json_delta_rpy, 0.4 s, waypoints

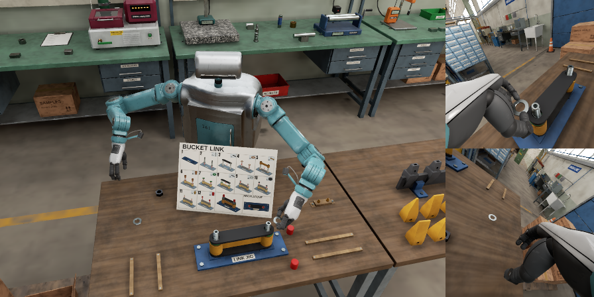R 519 -316 123, 0 0 -100, 100 9 0, 57, tips 15 11 124, 24 83 126, 7 83 125. L 602 402 164, 6 -46 -89, -99 -14 0, 19, tips 17 -23 107, 17 -68 108, 7 -44 67. Base. Camera 1408 439 1118, -75 -24 -62, -31 95 2

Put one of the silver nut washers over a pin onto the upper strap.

{"right": {"position": {"x": 0.0, "y": -0.1, "z": -0.1}, "thumb": {"thumb_x": 0.0, "thumb_y": -0.3, "thumb_z": 0.2}, "index": {"index_x": 0.0, "index_y": 0.2, "index_z": 0.0}, "middle": {"middle_x": 0.0, "middle_y": 0.7, "middle_z": 0.7}}, "left": {"position": {"x": 3.4, "y": -19.8, "z": -6.0}, "rotation": {"roll": 0.2, "pitch": -0.7, "yaw": 0.0}, "grip": 0.16, "thumb": {"thumb_x": -0.6, "thumb_y": -1.3, "thumb_z": -1.0}, "index": {"index_x": 0.6, "index_y": 3.8, "index_z": -1.6}, "middle": {"middle_x": 0.0, "middle_y": 0.0, "middle_z": -0.4}}}
